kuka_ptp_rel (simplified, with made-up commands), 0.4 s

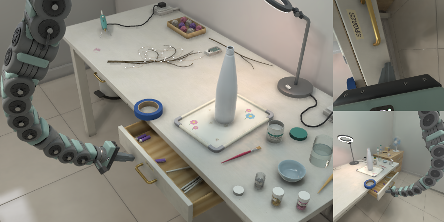R joints 7 -11 -5 15 -12 10 86, 318 74 9, 84 0 -54, -54 0 -84, 0. Torso joints 481. Base. Camera -187 -1021 1137, 43 68 -60, 84 -54 -2

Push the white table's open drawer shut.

PTP_REL {A1 0.44, A2 3.03, A3 -0.73, A4 -0.49, A5 0.80, A6 -2.45, A7 -1.60}
GRIP(0.4)
